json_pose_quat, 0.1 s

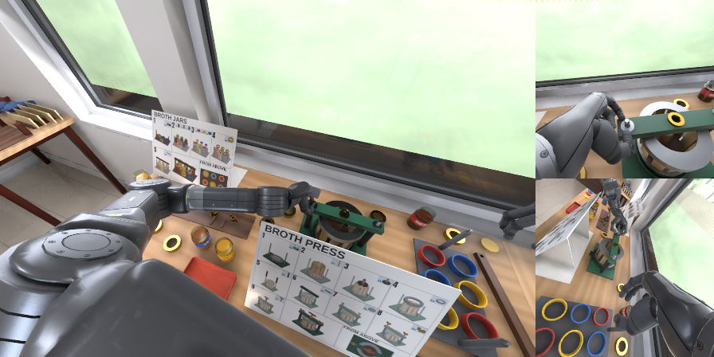R 473 -376 292, 0 0 -100, 21 98 0, 31, tips 15 23 124, 23 69 125, 7 70 125, -10 40 66, -21 39 59. L 445 66 156, 19 -53 -83, -96 -28 -4, 11, tips 18 -28 106, 18 -64 108, 6 -45 65, -10 -42 58, -22 -41 52. Base. Head 27 48. Camera 63 34 687, 59 31 -75, 46 -89 0
{"right": {"position": [0.473, -0.376, 0.292], "rotation": [0.000, -0.108, -0.994, -0.002], "gripper": 0.031, "thumb": [0.015, 0.023, 0.124], "index": [0.023, 0.069, 0.125], "middle": [0.007, 0.070, 0.125], "ring": [-0.010, 0.040, 0.066], "little": [-0.021, 0.039, 0.059]}, "left": {"position": [0.445, 0.066, 0.156], "rotation": [0.160, 0.763, -0.576, 0.246], "gripper": 0.011, "thumb": [0.018, -0.028, 0.106], "index": [0.018, -0.064, 0.108], "middle": [0.006, -0.045, 0.065], "ring": [-0.010, -0.042, 0.058], "little": [-0.022, -0.041, 0.052]}, "base": [0.000, 0.000, 0.000], "head": [0.474, 0.839]}

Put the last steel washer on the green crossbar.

{"left": {"position": [0.444, 0.066, 0.160], "rotation": [0.159, 0.763, -0.576, 0.247], "gripper": 0.015, "thumb": [0.018, -0.025, 0.107], "index": [0.018, -0.066, 0.108], "little": [-0.021, -0.041, 0.053]}}
